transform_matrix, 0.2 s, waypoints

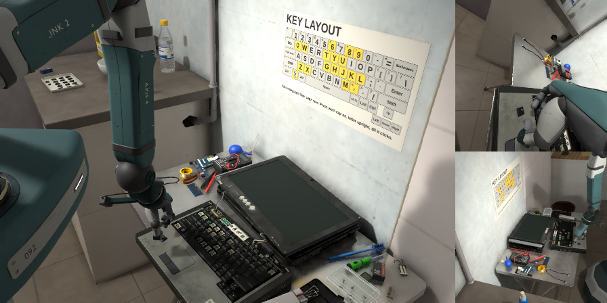R 197 365 55, 13 -19 -97, 10 98 -18, 15, tips 17 26 106, 17 68 108, 6 43 75. Base. Camera 387 -313 695, -4 86 -51, 100 5 0
matrix: -0.986 0.105 0.131 0.197 0.078 0.978 -0.193 0.365 -0.148 -0.180 -0.972 0.055; gripper: 0.015; thumb: 0.017 0.026 0.106; index: 0.017 0.068 0.108; middle: 0.006 0.043 0.075
base: 0.000 0.000 0.000

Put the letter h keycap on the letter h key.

matrix: -0.888 0.457 -0.054 0.199 0.457 0.889 0.001 0.364 0.049 -0.024 -0.999 0.054; gripper: 0.014; middle: 0.007 0.043 0.074
